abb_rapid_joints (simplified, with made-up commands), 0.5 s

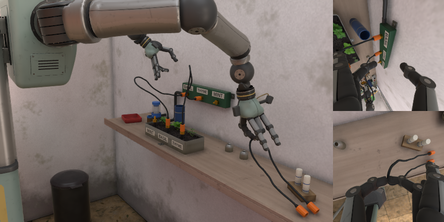R joints 99 44 -119 79 -63 -2 -139, 646 -385 980, 20 -12 -97, -12 -99 10, 0, tips 0 -11 129, 23 87 141, 0 6 132, -23 85 142. L joints 71 60 -60 96 -55 -6 -64, 703 258 1163, 62 -43 -66, 76 11 64, 53, tips 0 36 145, 23 -98 133, 0 -34 146, -23 -98 133. Torso joints 837. Base. Camera -140 -1134 1349, 49 83 -25, 86 -51 1
T_ROB_R: MoveAbsJ [99.0,44.3,-119.0,78.9,-63.1,-2.1,-138.6], v10, fine, tool0;
T_ROB_R: g_MoveTo 0.0;
T_ROB_R: Set_thumb [0.0,-11.0,129.4];
T_ROB_R: Set_index [23.0,87.2,140.8];
T_ROB_R: Set_middle [0.0,5.8,132.3];
T_ROB_R: Set_ring [-23.0,84.9,141.9];
T_ROB_L: MoveAbsJ [71.1,59.5,-59.7,96.4,-55.3,-5.8,-64.0], v10, fine, tool0;
T_ROB_L: g_MoveTo 53.0;
T_ROB_L: Set_thumb [0.0,36.3,145.1];
T_ROB_L: Set_index [23.0,-97.8,133.4];
T_ROB_L: Set_middle [0.0,-34.4,146.2];
T_ROB_L: Set_ring [-23.0,-97.8,133.4];
Set_torso [836.6];
Set_base [0.0,0.0,0.0];

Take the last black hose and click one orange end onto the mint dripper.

T_ROB_R: MoveAbsJ [110.5,59.5,-116.6,86.2,-66.8,0.3,-148.2], v300, fine, tool0;
T_ROB_R: Set_thumb [0.0,-5.8,126.4];
T_ROB_R: Set_index [23.0,82.1,143.1];
T_ROB_R: Set_middle [0.0,-4.4,125.0];
T_ROB_R: Set_ring [-23.0,77.8,145.4];
T_ROB_L: MoveAbsJ [71.1,59.4,-59.7,96.3,-55.3,-5.8,-64.0], v10, fine, tool0;
T_ROB_L: g_MoveTo 53.3;
T_ROB_L: Set_thumb [0.0,36.8,145.1];
T_ROB_L: Set_index [23.0,-102.3,128.7];
T_ROB_L: Set_middle [0.0,-34.7,146.2];
T_ROB_L: Set_ring [-23.0,-102.3,128.7];
Set_base [0.0,-0.2,0.0];
